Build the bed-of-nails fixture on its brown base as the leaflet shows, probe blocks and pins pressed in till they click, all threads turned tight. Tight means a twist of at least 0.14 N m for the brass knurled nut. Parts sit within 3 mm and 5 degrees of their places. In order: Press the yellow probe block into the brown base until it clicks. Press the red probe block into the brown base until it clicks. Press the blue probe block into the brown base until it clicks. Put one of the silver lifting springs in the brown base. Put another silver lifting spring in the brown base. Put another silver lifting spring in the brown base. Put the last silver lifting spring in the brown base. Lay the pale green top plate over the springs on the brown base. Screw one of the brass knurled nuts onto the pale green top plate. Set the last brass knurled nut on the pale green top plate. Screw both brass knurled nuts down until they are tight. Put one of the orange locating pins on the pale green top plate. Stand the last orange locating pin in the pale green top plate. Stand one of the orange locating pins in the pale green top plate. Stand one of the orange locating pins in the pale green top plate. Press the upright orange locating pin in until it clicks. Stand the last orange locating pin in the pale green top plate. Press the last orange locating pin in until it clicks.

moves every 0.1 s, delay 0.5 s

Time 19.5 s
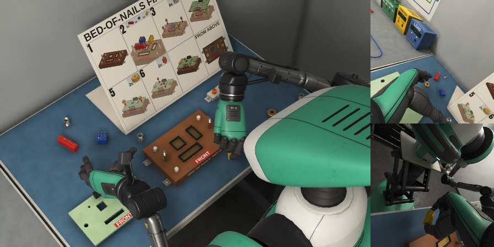C552 R523769443491599494512495401020t515522624i515569625m506545563r490543556l478541551e595754478 L450757430499540592597477510096t515512623i521394624m504394625r487393622l472396602e501789329

R475495523500480500500e464469501
R475497522500481500500e466463499
R479504518500485501500e474468497
R486511513501489501500e482480496
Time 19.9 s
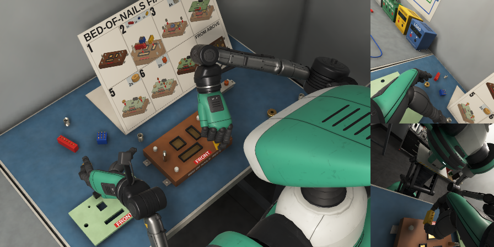C552 R513767451493599491540495409020t515522624i515569625m506545563r490543556l478541551e581744481 L450757430499540592597477510096t515512623i521394624m504394625r487393622l472396602e501789329

R493513507501494501500e490493497
R498509503e497496500
R500505500e501494502
R500503500e500495501
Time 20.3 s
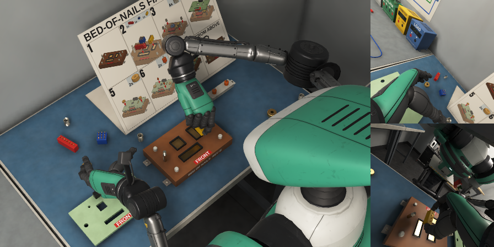C552 R503767461496599489563494422020t515522624i515569625m506545563r490543556l478541551e567730481 L450757430500540592597477510096t515512623i521394624m504394625r487393622l472396602e501789329

R500501499500500500500
hold
hold
hold
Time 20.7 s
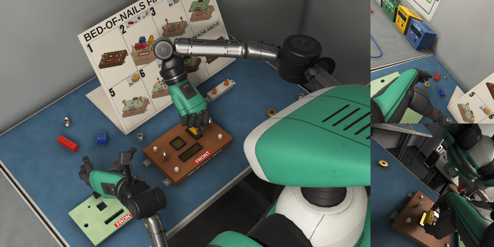C552 R501771463496599489567495426020t515522624i515569625m506545563r490543556l478541551e565727480 L450758430500540592597477510096t515512623i521394624m504394625r487393622l472396602e501789329

hold
R501502500501499500500t502528492i505474491
R502505500t502529491i505472490e502498501
R502506499500499501500e503495502
